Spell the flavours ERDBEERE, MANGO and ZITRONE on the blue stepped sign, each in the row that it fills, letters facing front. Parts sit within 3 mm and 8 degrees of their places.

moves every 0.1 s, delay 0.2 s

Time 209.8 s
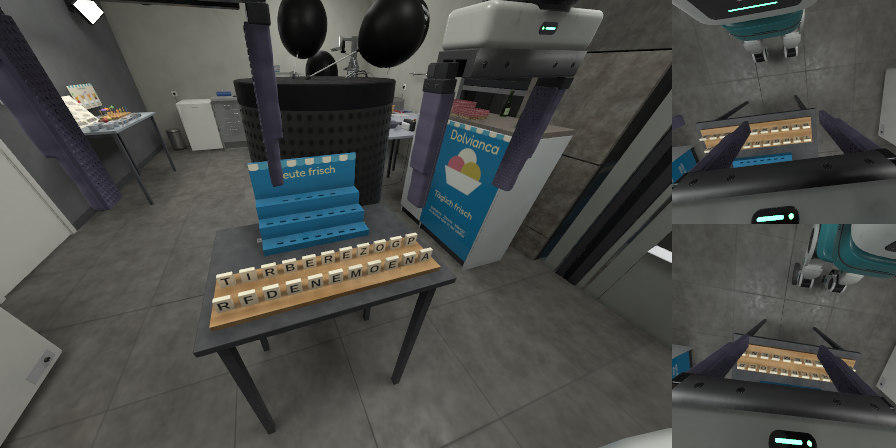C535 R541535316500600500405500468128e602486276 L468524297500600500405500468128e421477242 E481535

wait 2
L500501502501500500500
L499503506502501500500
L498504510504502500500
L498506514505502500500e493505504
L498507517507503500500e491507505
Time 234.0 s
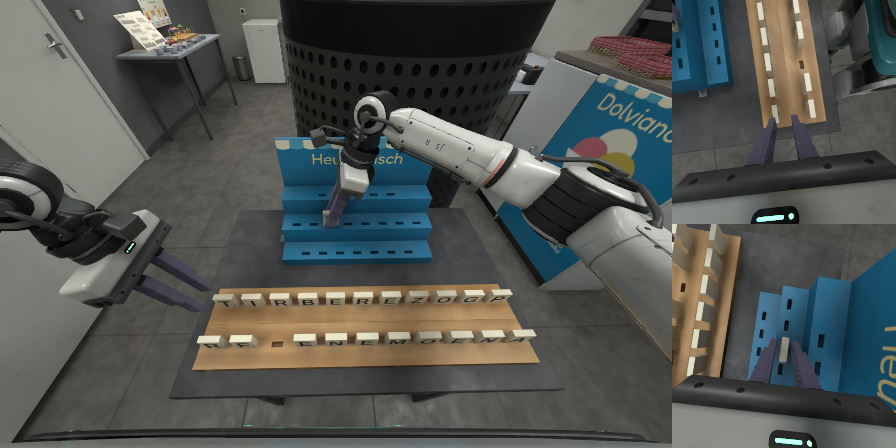C548 R496603346469595499498500600028e575549301 L437603295531595500501500400028e364542241 E500548

R504467480 L513510464500499495500
R509479468 L512520468500500495500
R514497458 L508528483500501494500
R516511454 L504529495500500494500
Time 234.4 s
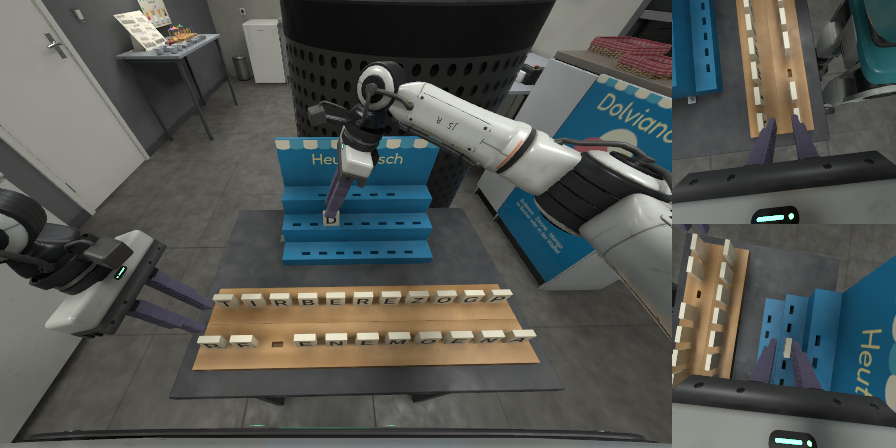C548 R496591342469595500498500600028e577544301 L441605284536593501502500400028e362538232 E500548

R518517454 L501523500500500495500
R519518454499500500500 L500514500500500496500
R520519454 L500506500
R519522457
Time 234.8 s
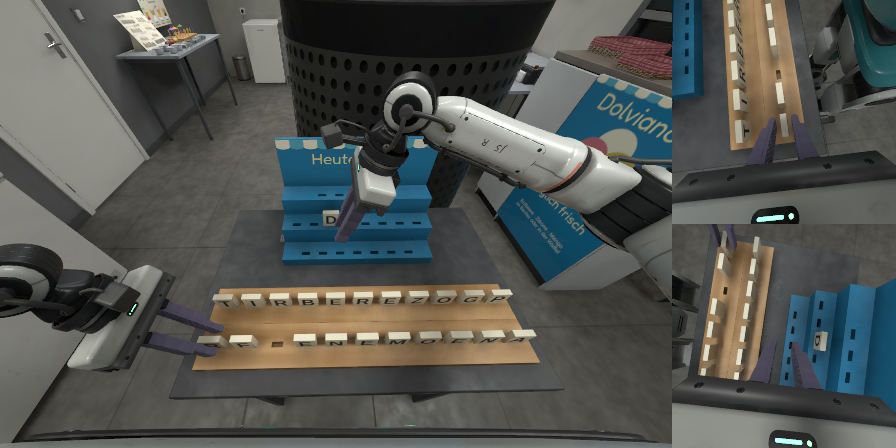C548 R503593323469595500499499600028e591547296 L444616280544590501502500400028e362537228 E500548

R517528460
R512533470
R507536484
R503533495
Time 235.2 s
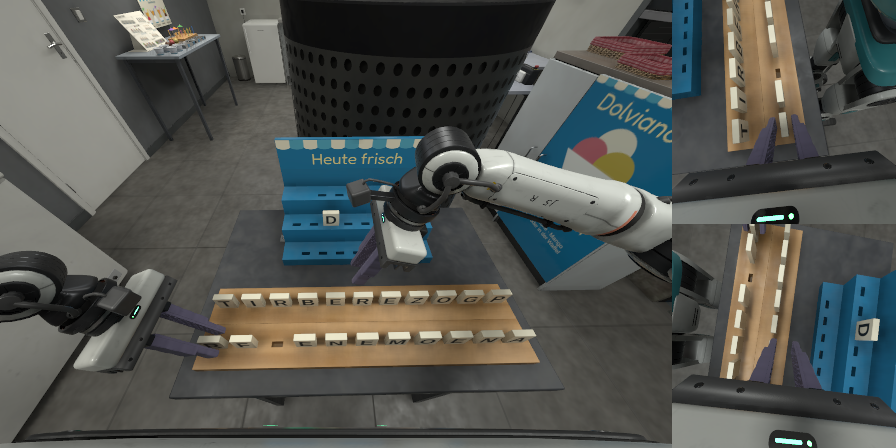C548 R511602305469595501499499600028e604553288 L443618280546589501502500400028e362537228 E500548

R500526499
R500515500
R500506500
hold
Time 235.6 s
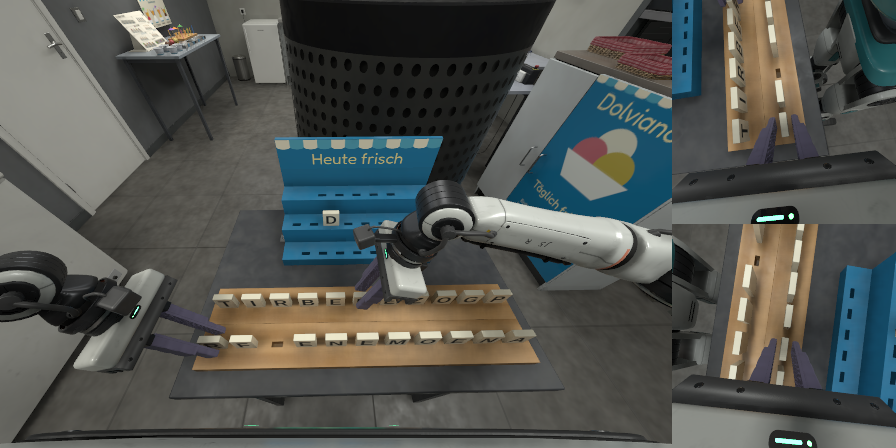C548 R513616301469595500499500600028e606559283 L443618280545589501502500400028e362537228 E500548

hold
hold
R500500500500500500472 L500500500500500500472
hold
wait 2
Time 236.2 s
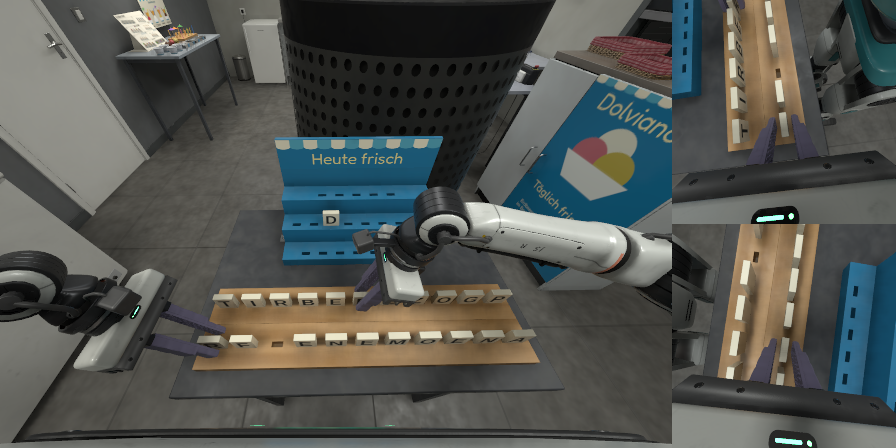C548 R513618301469595500498500600028e606560283 L443618280545589501502500400028e362537228 E500548

hold
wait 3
R500499500 L500499500
R500498500 L500498500
R500490500 L500490500
